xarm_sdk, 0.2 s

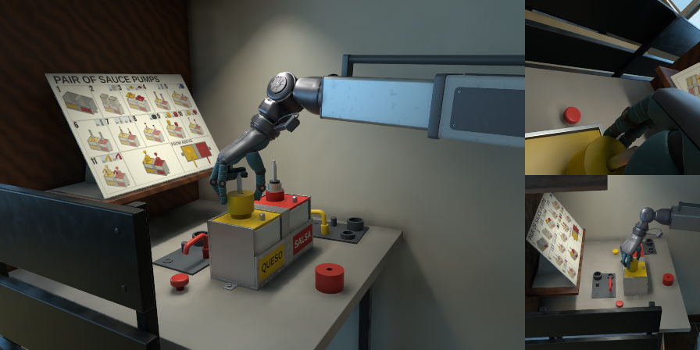R 762 -105 168, 0 0 -100, 81 58 0, 53, tips 15 11 122, 24 80 123, 6 78 123, -8 31 78, -18 32 70. Base. Camera 386 603 388, 40 -89 -22, -91 -41 -3
arm.set_servo_cartesian([762.1, -105.3, 168.5, -179.9, 0.2, 125.5])
arm.set_gripper_position(486)
arm.move_thumb(14.8, 10.8, 122.2)
arm.move_index(23.9, 79.7, 123.3)
arm.move_middle(6.2, 78.4, 122.9)
arm.move_ring(-8.3, 31.0, 78.2)
arm.move_little(-17.9, 32.1, 70.1)
base.move(0.0, 0.0, 0.0)

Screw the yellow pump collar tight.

arm.set_servo_cartesian([762.7, -105.7, 168.6, -179.9, 0.2, 101.0])
arm.set_gripper_position(477)
arm.move_thumb(14.9, 10.5, 122.2)
arm.move_index(23.9, 77.7, 123.3)
arm.move_middle(6.1, 77.0, 123.4)
arm.move_ring(-8.3, 30.8, 77.4)
arm.move_little(-17.5, 32.6, 70.9)
base.move(0.1, 0.0, 0.0)
